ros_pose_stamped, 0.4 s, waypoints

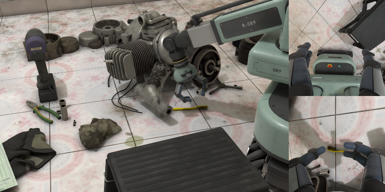R 15 -521 75, -2 41 -91, 71 -64 -30, 41, tips 0 -36 135, 12 23 131, -12 22 131. L 529 -7 525, 0 0 -100, 0 -100 0, 126, tips 0 75 145, 12 -74 147, -12 -74 147. Camera 1155 -11 895, -70 -46 -54, -53 85 -3
right_pose: {position: {x: 0.0152, y: -0.5211, z: 0.0746}, orientation: {x: -0.902, y: -0.378, z: -0.071, w: 0.196}}
right_gripper: {position: 0.0413}
right_thumb: {thumb_x: 0.0000, thumb_y: -0.0357, thumb_z: 0.1353}
right_index: {index_x: 0.0115, index_y: 0.0231, index_z: 0.1306}
right_middle: {middle_x: -0.0115, middle_y: 0.0223, middle_z: 0.1307}
left_pose: {position: {x: 0.5291, y: -0.0069, z: 0.5254}, orientation: {x: -1.000, y: 0.000, z: -0.002, w: 0.000}}
left_gripper: {position: 0.1261}
left_thumb: {thumb_x: 0.0000, thumb_y: 0.0752, thumb_z: 0.1454}
left_index: {index_x: 0.0115, index_y: -0.0741, index_z: 0.1465}
left_middle: {middle_x: -0.0115, middle_y: -0.0741, middle_z: 0.1465}

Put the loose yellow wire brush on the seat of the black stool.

right_pose: {position: {x: 0.0090, y: -0.5319, z: 0.0650}, orientation: {x: -0.826, y: -0.534, z: -0.082, w: 0.162}}
right_gripper: {position: 0.0255}
right_thumb: {thumb_x: 0.0000, thumb_y: -0.0239, thumb_z: 0.1296}
right_index: {index_x: 0.0115, index_y: 0.0181, index_z: 0.1306}
right_middle: {middle_x: -0.0115, middle_y: 0.0183, middle_z: 0.1307}
left_pose: {position: {x: 0.5293, y: -0.0070, z: 0.5252}, orientation: {x: -1.000, y: 0.000, z: -0.002, w: 0.000}}
